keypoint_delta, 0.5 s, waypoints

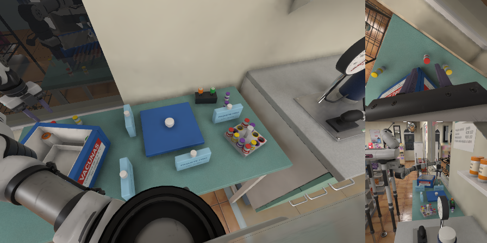R -562 487 420, 1 100 0, 47 -1 88, 44. Base. Head -16 52. Camera 598, 0 79 62, 100 0 0

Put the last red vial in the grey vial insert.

R500563504499501500499501500 B500500500
